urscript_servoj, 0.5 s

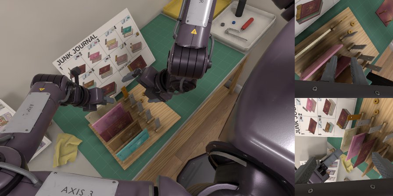R joints 114 6 -116 127 -70 -41 -74, 434 27 273, 71 21 -67, -65 -18 -74, 110. L joints 103 34 -126 85 -39 33 -81, 545 106 192, -7 -48 -87, -76 -54 36, 26. Torso joints 824. Base. Camera 118 250 831, 41 -33 -85, -77 -63 -13
servoj([1.9870, 0.1003, -2.0166, 2.2221, -1.2137, -0.7151, -1.2965]) # right
rq_move(0) # right
servoj([1.7990, 0.5963, -2.2018, 1.4788, -0.6813, 0.5807, -1.4120]) # left
rq_move(195) # left
set_torso([0.824])
set_base([0.000, 0.000, 0.0000])

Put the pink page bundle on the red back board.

servoj([1.9848, 0.0992, -2.0191, 2.2209, -1.2121, -0.7182, -1.2969]) # right
servoj([1.7543, 0.5610, -2.2216, 1.4229, -0.5594, 0.6411, -2.1069]) # left
set_torso([0.825])
set_base([0.000, 0.000, 0.0002])
